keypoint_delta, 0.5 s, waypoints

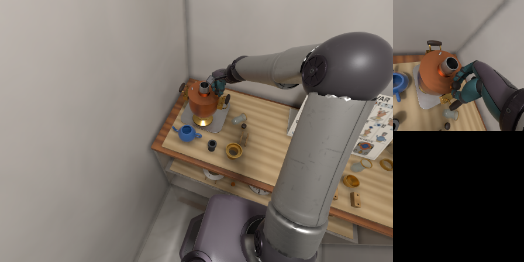R 93 600 566, 0 100 0, -38 0 93, 23, tips 15 26 124, 24 63 126, 7 64 125, -10 40 66, -22 39 60. Base. Camera 858, 0 86 51, 100 0 0

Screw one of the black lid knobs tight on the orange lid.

R500502499485499515515500485t502520495i498491496m499492496r500500496l501500497 B500499500
